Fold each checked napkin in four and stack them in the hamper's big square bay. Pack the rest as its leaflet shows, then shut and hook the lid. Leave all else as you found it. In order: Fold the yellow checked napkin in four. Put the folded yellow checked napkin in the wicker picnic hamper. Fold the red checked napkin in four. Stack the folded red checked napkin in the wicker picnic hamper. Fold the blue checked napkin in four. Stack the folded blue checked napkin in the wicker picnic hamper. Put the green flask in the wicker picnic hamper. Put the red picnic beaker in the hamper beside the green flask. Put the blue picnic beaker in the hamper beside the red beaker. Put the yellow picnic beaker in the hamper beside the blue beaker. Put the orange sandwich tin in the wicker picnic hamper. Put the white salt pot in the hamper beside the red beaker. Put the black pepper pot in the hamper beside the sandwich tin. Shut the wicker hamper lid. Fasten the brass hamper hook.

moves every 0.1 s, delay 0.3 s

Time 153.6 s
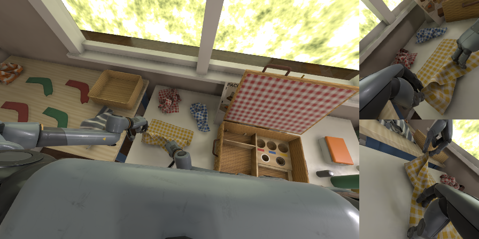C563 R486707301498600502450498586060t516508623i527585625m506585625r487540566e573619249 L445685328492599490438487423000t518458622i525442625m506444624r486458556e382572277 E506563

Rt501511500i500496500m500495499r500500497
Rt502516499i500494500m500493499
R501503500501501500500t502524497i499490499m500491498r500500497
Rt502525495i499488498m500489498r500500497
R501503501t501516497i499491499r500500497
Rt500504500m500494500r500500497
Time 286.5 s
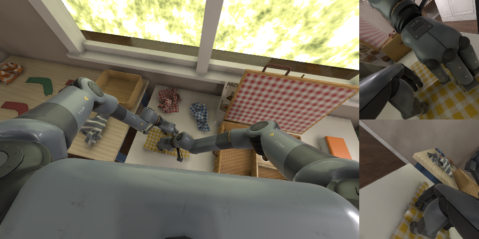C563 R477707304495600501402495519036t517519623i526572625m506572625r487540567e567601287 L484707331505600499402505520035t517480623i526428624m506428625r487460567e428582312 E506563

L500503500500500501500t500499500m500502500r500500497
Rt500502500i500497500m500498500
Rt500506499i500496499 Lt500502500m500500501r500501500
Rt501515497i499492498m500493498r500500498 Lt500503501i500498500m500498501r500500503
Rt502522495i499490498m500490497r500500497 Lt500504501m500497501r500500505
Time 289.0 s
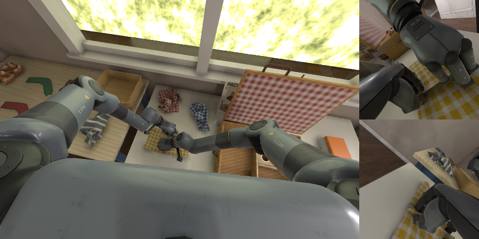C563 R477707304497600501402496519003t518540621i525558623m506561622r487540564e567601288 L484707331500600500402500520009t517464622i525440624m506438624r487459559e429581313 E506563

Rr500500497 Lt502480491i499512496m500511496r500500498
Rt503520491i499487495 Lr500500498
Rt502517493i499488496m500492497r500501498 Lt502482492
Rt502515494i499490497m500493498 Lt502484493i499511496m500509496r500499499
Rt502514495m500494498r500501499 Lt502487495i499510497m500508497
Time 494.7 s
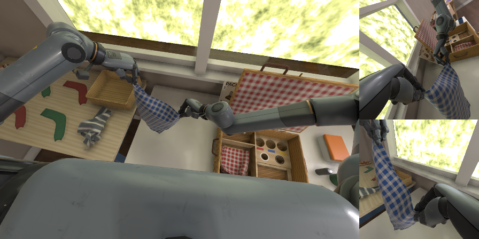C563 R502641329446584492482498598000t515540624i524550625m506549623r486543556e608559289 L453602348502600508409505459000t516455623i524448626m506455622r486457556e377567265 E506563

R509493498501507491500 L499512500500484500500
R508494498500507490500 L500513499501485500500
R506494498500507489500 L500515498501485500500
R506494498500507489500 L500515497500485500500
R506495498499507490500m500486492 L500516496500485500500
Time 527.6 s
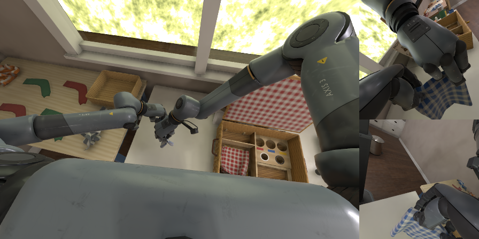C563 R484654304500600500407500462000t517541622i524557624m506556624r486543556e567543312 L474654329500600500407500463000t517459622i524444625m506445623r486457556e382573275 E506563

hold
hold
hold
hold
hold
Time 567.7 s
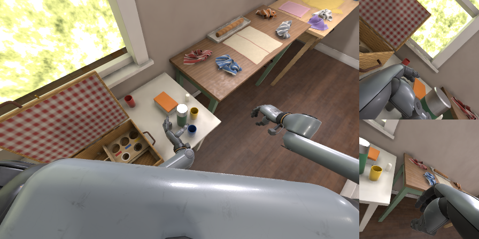C563 R597653329498600510481490598026t516525624i525568625m506568625r487540566e627562228 L497671334532515594595500468096t517513622i529394624m506393625r482394621e444621238 E506563

L505509517502500499500t500497501m500501500r500504500e512498527
L505505516t500485503i499509502m500505500r500503500e506497527
L505502516t500499500i500502500m500501500e505497525
L505501515t500490502i500505501m500504500e505496521
L503501509t500506499i500497499m500501500e504497512
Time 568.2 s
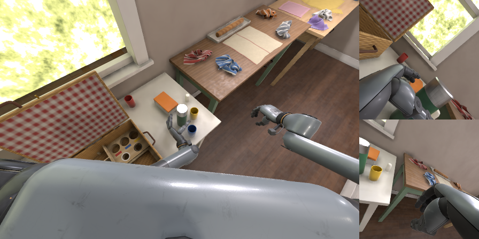C563 R597653329498600510481490598026t516525624i525568625m506568625r487540566e627562228 L500678343532507594595500468095t517509623i529398625m506396625r482398621e453621252 E506563

Le501499504
hold
hold
L499500500t500498500i500502500m500503500r500503500
L498500501t500492500i499508500m500508500r501508500
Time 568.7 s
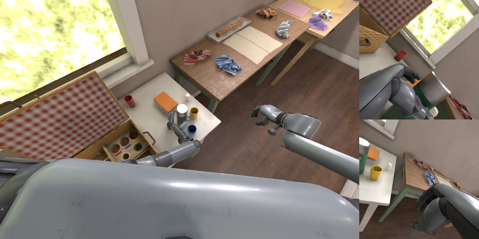C563 R597653329498600510481490598026t516525624i525568625m506568625r487540566e627562228 L502679349532508594595500468088t517505624i528401625m506400625r483399621e456620261 E506563

Lt500494500i500504500m500501500r501506500
L499500500t500491501i500504501m500502500r500505500
Lt499500500i500501500m500502500
Lt500496500i499507500m500508500r501506500
Lt500493499i499508499m500512500
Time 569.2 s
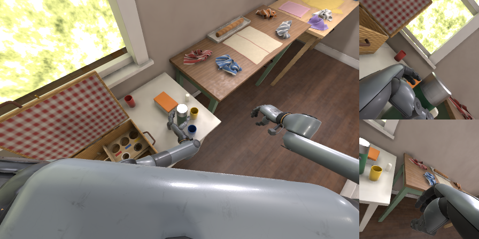C563 R597653329498600510480490598026t516525624i525568625m506568625r487540566e627562228 L502679349532508594595500468078t517501624i528406625m506405625r483405621e455620261 E506563

Lt500492499i499508499m500505500r500505500
Lt500498500i500503500m500505500r500505500
Lt500498500i500501500m500501500r501507500
L499500500t500489500i500505500m500504499
Lt501479498i499511499m500505499
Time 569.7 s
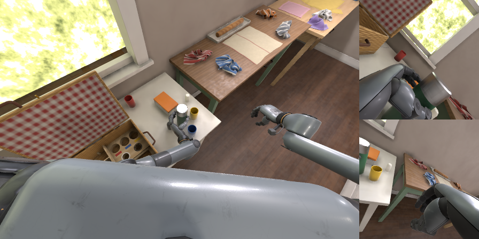C563 R597653329498600510480490598026t516525624i525568625m506568625r487540566e627562228 L502679349532508594595500468062t517493624i527414625m506414625r484412621e455620261 E506563

Lt501478498i499511499m500506499r500503500
Li499513499m500508499
Lt501484499i499510500
Lt501482498i499511499
Lt502470495i499517498m500510499r500505499
Lt503464492i498520497m500512498
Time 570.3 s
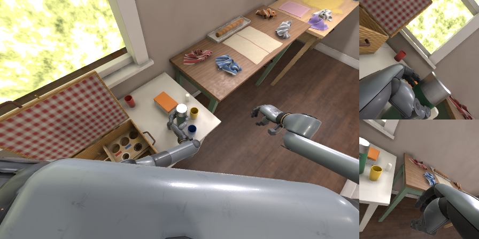C563 R597653329498600510480490598026t516525624i525568625m506568625r487540566e627562228 L502679349532508594595500468057t517491624i527417625m506416624r484418621e455620261 E506563

Lt503463492i498521497m500512498r500505499
Lr500505500
Lm500513498
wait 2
L500496500
L500492500
L500490500
L500491499
L501490500
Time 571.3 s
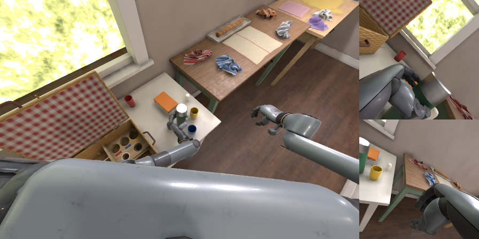C563 R597653329498600510481490598026t516525624i525568625m506568625r487540566e627562228 L502678349532508594595500468056t516490624i527417625m506417625r484419621e454620260 E506563

L501490500
L500491500
L500491500
L500494500
hold
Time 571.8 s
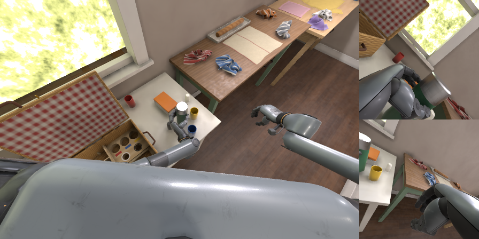C563 R597653329498600510480490598026t516525624i525568625m506568625r487540566e627562228 L502673349532508594595500468056t516490624i527417625m506417625r484419621e451621258 E506563

hold
hold
Le502500497
Le507501488
Lt505463492e512501482
L500499499e514500480
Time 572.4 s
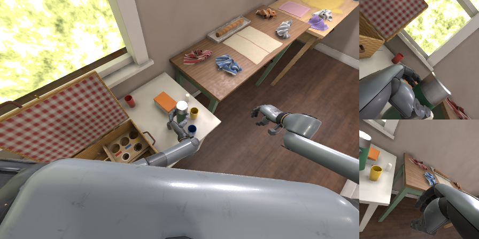C563 R597653329498600510480490598026t516525624i525568625m506568625r487540566e627562228 L502671349532508594595500468056t516490624i527417625m506417625r484419621e449621257 E506563

L500491499
L499480500
L499473500
L499471500e487501491
L499471500e486501495
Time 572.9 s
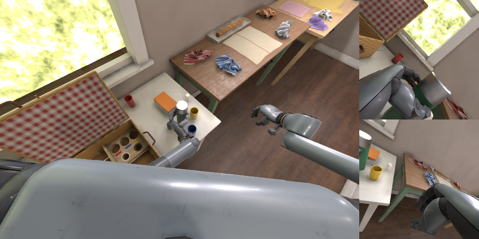C563 R597653329498600510481490598026t516525624i525568625m506568625r487540566e627562228 L502670349532508594595500468056t517490624i527417625m506417625r484419621e453621249 E506563

L500472499e490500494
L501473500
L501475500
L500476500504502502500
L500476500508505504500
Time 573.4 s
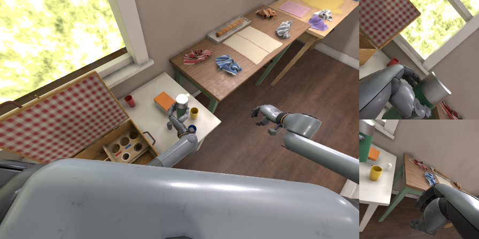C563 R597653329498600510480490598026t516525624i525568625m506568625r487540566e627562228 L502655349532508594595500468056t517490624i527417625m506417625r484419621e447622243 E506563

L500476500510507505500
L501476500510508506500
L502476501511508506500
L503476501511508506500
L504477500510508506500
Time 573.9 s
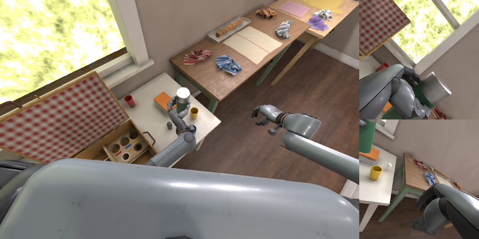C563 R597653329498600510480490598026t516525624i525568625m506568625r487540566e627562228 L502641349538502593592508462056t517490624i527417625m506417625r484419621e442622241 E506563

L504478500510508505500e482498511
L504480500511508505500
L504482500511508506500
L503485499511507506500
L503487498510508505500
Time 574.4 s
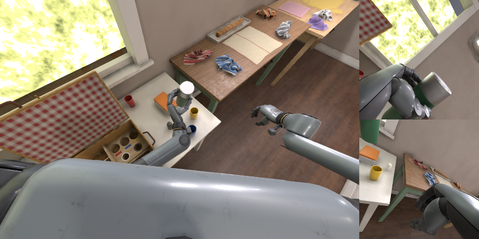C563 R597653329498600510480490598026t516525624i525568625m506568625r487540566e627562228 L505628350552490585584526452056t517490624i527417625m506417625r484419621e432621245 E506563

L503490497508508506500
L503492496507507508500
L504493494506506509500
L505493493505506510500
L506493492504506510500
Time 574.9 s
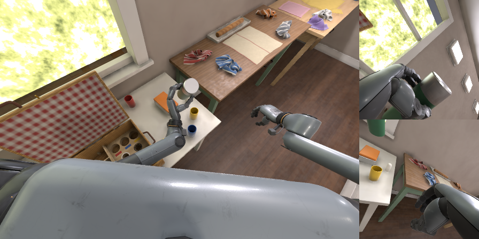C563 R597653329498600510481490598026t516525624i525568625m506568625r487540566e627562228 L507620348566482573572545447056t518490624i527417625m506417625r484419621e424619251 E506563

L507493491504506509500
L507494491505507509500
L506495491505507510500
L506495491504506510500
L505496491504506509500e486492507
